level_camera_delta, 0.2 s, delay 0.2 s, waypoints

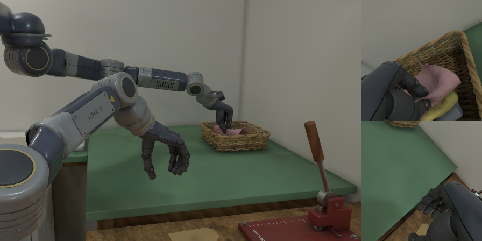R -37 285 754, 3 100 9, 80 -8 60, 40, tips 15 19 124, 21 74 125, 4 74 126, -13 75 122, -28 77 110. L 179 318 1290, 13 99 9, -80 16 -58, 0, tips 18 -41 123, 21 -54 127, 6 -49 125, -13 -47 122, -28 -49 110. Base. Camera 385, 0 21 98, 100 -2 0

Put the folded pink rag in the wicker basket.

R500500499500500500501t500499501i500500500m500500500r500500500l500500500 L494507495498500504500t503466481i497527487m499509494r500500500l500499500 B499500500
